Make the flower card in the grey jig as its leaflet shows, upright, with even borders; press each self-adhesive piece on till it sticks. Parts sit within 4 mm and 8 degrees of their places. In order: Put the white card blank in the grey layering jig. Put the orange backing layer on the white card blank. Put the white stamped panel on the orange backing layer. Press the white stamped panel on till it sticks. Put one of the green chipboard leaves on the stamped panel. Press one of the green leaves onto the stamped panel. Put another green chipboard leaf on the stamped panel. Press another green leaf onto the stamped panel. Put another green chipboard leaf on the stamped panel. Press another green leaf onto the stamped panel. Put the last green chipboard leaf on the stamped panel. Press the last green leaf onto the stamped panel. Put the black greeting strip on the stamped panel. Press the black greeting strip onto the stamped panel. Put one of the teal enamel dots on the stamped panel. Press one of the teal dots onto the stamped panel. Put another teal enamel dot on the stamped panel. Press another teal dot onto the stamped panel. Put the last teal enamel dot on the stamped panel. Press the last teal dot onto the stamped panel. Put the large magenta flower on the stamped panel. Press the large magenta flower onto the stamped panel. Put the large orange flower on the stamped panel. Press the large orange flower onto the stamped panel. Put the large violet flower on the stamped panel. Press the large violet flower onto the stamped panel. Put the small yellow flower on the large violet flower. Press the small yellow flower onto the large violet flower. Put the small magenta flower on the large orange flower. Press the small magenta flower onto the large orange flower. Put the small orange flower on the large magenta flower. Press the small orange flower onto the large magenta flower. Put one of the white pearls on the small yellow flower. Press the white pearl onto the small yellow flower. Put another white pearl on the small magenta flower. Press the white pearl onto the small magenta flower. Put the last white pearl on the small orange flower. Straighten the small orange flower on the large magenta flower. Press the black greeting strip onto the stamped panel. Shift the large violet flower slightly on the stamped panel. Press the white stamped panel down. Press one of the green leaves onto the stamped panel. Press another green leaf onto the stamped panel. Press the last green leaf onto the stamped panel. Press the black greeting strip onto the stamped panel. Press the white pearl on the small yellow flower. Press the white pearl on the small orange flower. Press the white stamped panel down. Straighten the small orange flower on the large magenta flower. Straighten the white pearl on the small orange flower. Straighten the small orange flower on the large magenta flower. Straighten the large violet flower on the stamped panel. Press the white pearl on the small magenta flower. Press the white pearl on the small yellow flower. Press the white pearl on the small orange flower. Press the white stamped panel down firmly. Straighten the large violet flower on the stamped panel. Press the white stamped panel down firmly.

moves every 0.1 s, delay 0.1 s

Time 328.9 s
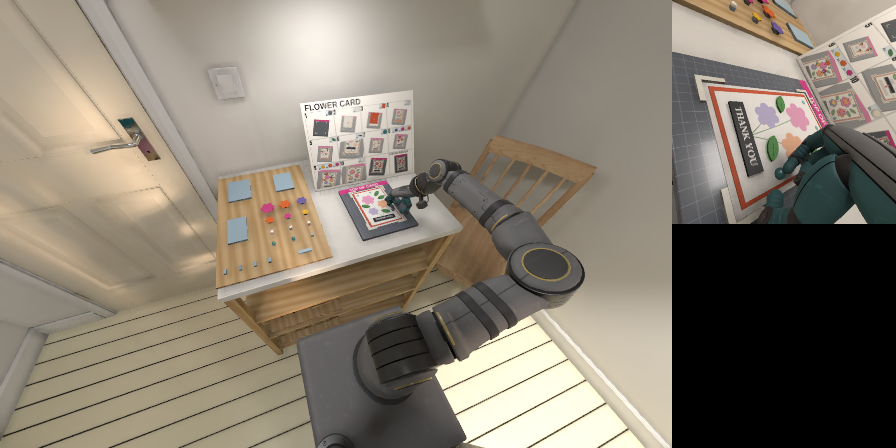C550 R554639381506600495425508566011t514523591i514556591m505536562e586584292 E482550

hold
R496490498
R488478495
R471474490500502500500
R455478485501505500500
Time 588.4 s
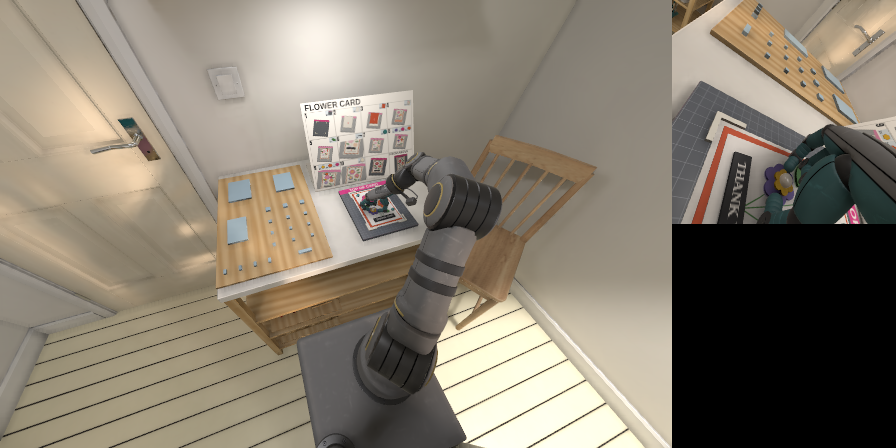C550 R534640381500600500402500517016t514519590i514558591m506538553e550561309 E482550

R500500501
hold
R500499501t501503499m500499501
hold
R500498500
R500498500m500500502
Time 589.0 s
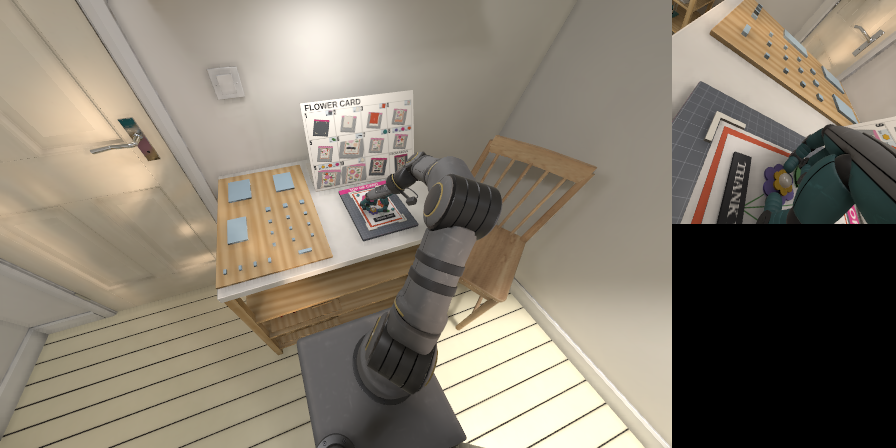C550 R534640381500600500402500517015t514520591i514558592m506537554e550561309 E482550

R500498500t500502499i501496499m500500501
Ri501497500m500500502
hold
Ri500497499
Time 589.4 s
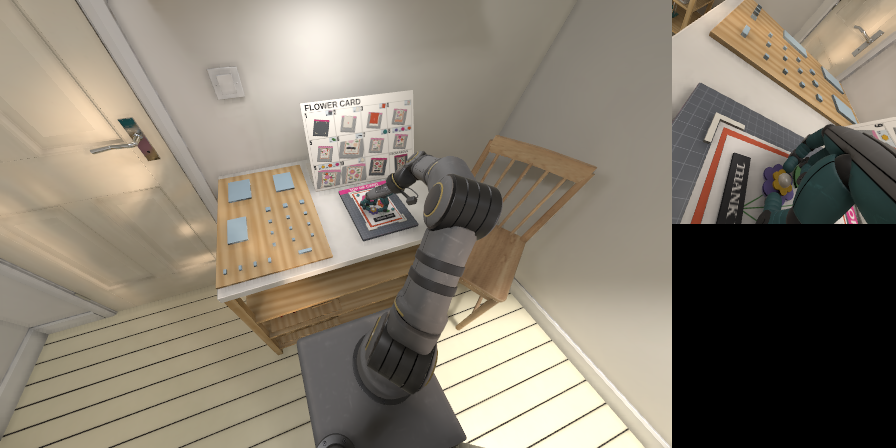C550 R534639381500600500402500517015t515520591i515558592m506537556e550561309 E482550

hold
hold
R500499500
R500498500
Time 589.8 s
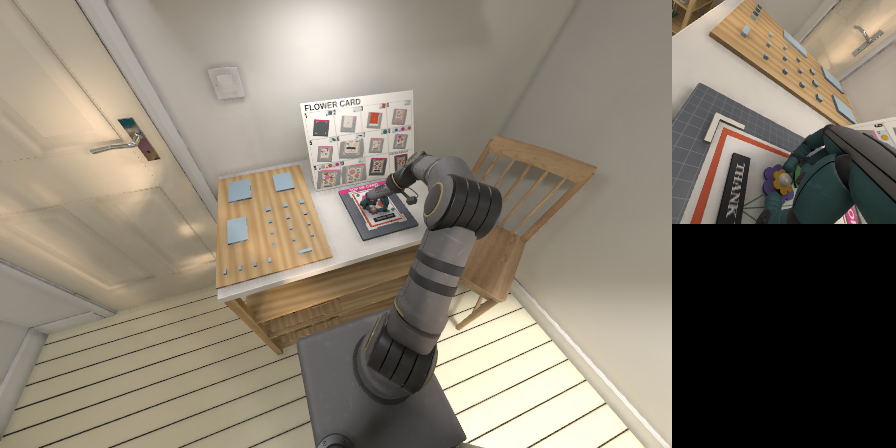C550 R534639381500600500402500517015t515520591i514558592m506537556e550561309 E482550

R500497500
hold
hold
hold
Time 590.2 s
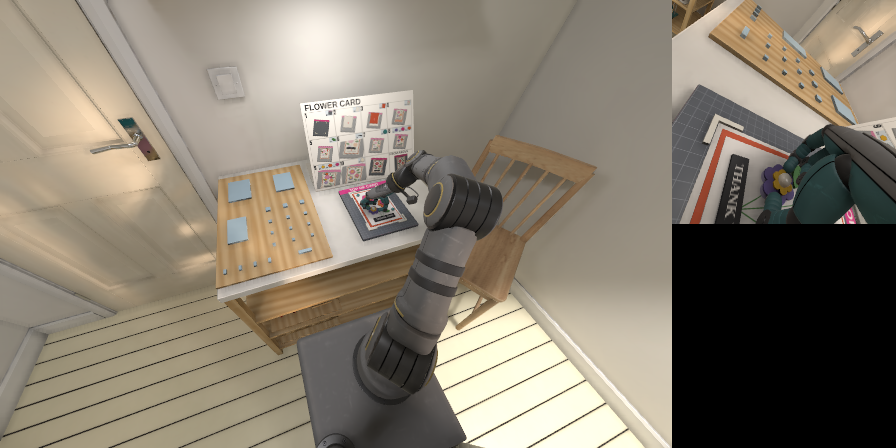C550 R534639381500600500402500517015t515520591i514558592m506537556e550561309 E482550

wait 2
R500501501
R500502501
R500503501t499501499
Rt500501500i500499500
Rt500499500i500501500
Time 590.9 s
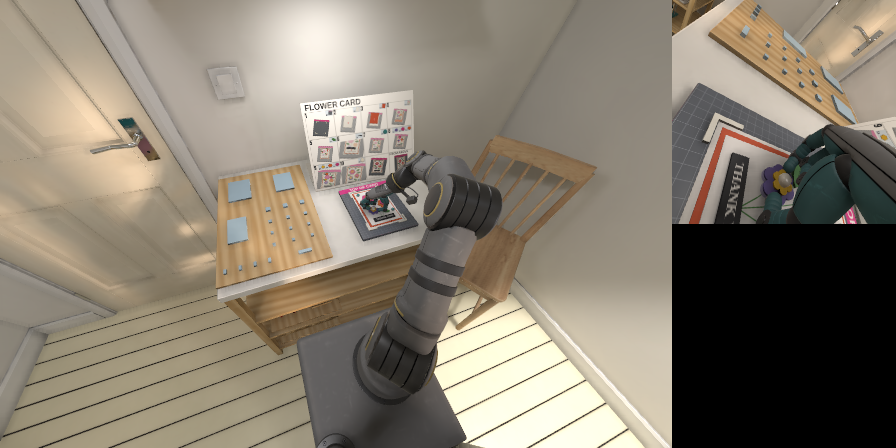C550 R534639381500600500402500517015t514520591i514558592m506537556e550561309 E482550

Rt500498500i500502500
Rt500497500i500503500
Rt500496500i500504500m500500501
Rt499496500i499505500m500500503
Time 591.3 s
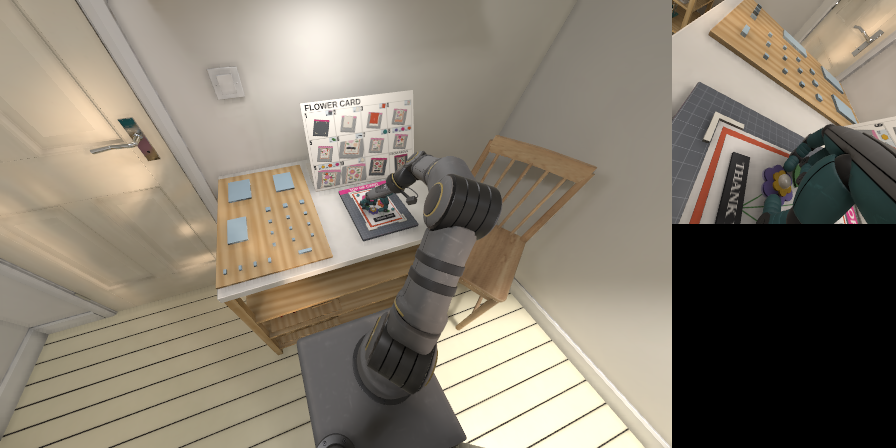C550 R534639381500600500402500517018t514517591i514560592m506537556e550561309 E482550

Rt499498500m500500504
Ri499502499m500500504
Rm500500503
R500499500
